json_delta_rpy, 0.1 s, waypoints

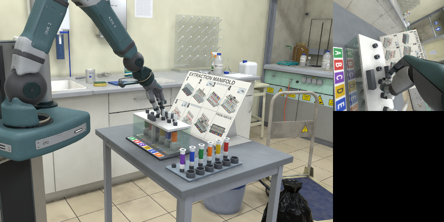R 269 454 153, 36 -1 -93, -4 100 -2, 11, tips 15 28 124, 16 65 126, 7 43 73. Base. Camera 827 -632 464, -43 87 -25, 89 45 3

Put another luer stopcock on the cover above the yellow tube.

{"arm": {"position": {"x": -5.6, "y": -6.6, "z": -0.1}, "rotation": {"roll": -0.8, "pitch": 0.1, "yaw": 0.6}, "thumb": {"thumb_x": -0.2, "thumb_y": -0.6, "thumb_z": 0.0}, "index": {"index_x": 0.0, "index_y": -0.3, "index_z": 0.0}, "middle": {"middle_x": 0.0, "middle_y": 0.9, "middle_z": 0.8}}, "base": {"forward": -0.1, "left": 0.0, "turn_left": 0.0}}
